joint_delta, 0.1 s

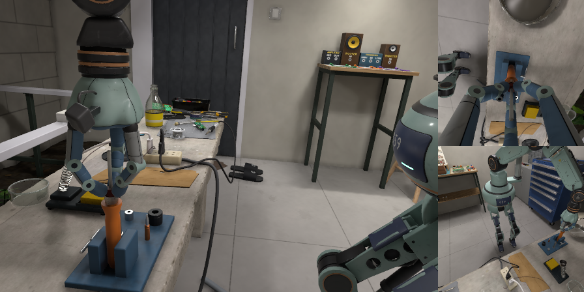R joints -25 53 76 -5 43 45, 514 267 144, -1 1 -100, 96 -28 -1, 8, tips 0 -12 146, 11 6 145, -9 5 146. Torso joints 236. Base. Camera 307 618 336, 16 -94 -31, -98 -19 6

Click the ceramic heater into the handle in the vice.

R500496504500500485495t500499500i501500500m499500500
